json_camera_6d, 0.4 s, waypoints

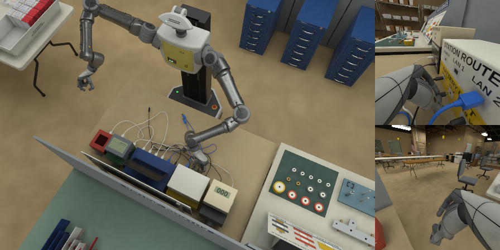R -662 -229 1934, 7 84 54, -100 7 2, 10, tips 17 32 122, 18 70 123, 7 47 80, -11 43 71. L 63 295 1851, -23 84 49, -90 -38 23, 0, tips 18 -40 122, 19 -61 124, 7 -50 65, -11 -47 59. Base. Camera 1838, -5 -43 -90
{"right": {"position": [-0.662, -0.229, 1.934], "rotation": [0.016, 0.538, -0.843, -0.998, 0.065, 0.023], "gripper": 0.010, "thumb": [0.017, 0.032, 0.122], "index": [0.018, 0.070, 0.123], "middle": [0.007, 0.047, 0.080], "ring": [-0.011, 0.043, 0.071]}, "left": {"position": [0.063, 0.295, 1.851], "rotation": [-0.382, 0.389, -0.838, -0.896, -0.379, 0.232], "gripper": 0.000, "thumb": [0.018, -0.040, 0.122], "index": [0.019, -0.061, 0.124], "middle": [0.007, -0.050, 0.065], "ring": [-0.011, -0.047, 0.059]}, "base": [0.000, 0.000, 0.000]}

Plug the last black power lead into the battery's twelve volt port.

{"right": {"position": [-0.663, -0.229, 1.934], "rotation": [0.015, 0.538, -0.843, -0.998, 0.066, 0.024], "gripper": 0.010, "thumb": [0.017, 0.032, 0.122], "index": [0.018, 0.069, 0.123], "middle": [0.007, 0.047, 0.080], "ring": [-0.010, 0.043, 0.070]}, "left": {"position": [0.060, 0.296, 1.850], "rotation": [-0.397, 0.425, -0.813, -0.893, -0.383, 0.236], "gripper": 0.000, "thumb": [0.020, -0.059, 0.114], "index": [0.023, -0.041, 0.112], "middle": [0.007, -0.049, 0.067], "ring": [-0.011, -0.047, 0.060]}, "base": [0.000, 0.000, 0.001]}
